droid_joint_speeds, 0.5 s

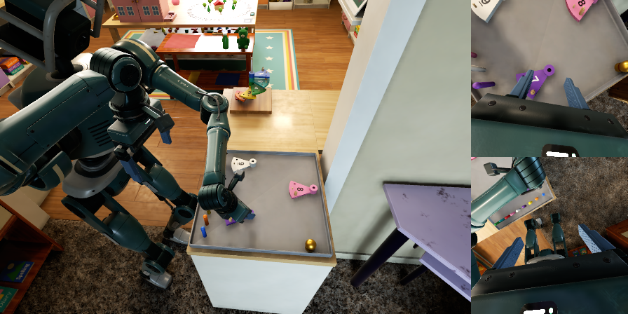R joints 129 38 -93 114 -53 97 -103, 332 -120 390, 0 0 -100, 0 -100 0, 110. L joints 75 -7 -94 63 -123 103 133, 503 -8 84, 22 45 -86, 89 -45 -1, 61. Torso joints 375. Base. Camera 658 -411 801, -27 62 -74, 94 35 -4

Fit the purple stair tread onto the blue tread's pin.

[0.00, 0.00, 0.00, 0.00, 0.00, 0.00, 0.00, 0.00, -0.05, 0.03, -0.04, -0.04, -0.04, -0.08, -0.02, 0.60, 0.000, 0.000, 0.000, 0.000]
